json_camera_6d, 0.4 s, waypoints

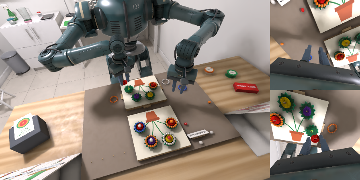R -55 -47 673, 8 67 74, -78 50 -37, 30. L 202 -1 601, 8 67 74, -90 -26 34, 26. Base. Camera 568, -9 -67 -74
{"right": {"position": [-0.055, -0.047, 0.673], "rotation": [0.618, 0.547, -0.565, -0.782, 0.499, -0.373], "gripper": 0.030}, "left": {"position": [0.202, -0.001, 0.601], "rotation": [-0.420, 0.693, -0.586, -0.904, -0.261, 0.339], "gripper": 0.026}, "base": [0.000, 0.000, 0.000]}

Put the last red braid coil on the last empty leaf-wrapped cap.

{"right": {"position": [-0.046, -0.050, 0.679], "rotation": [0.617, 0.546, -0.566, -0.782, 0.502, -0.369], "gripper": 0.022}, "left": {"position": [0.293, 0.010, 0.600], "rotation": [-0.419, 0.695, -0.585, -0.904, -0.258, 0.341], "gripper": 0.026}, "base": [0.000, 0.000, 0.000]}
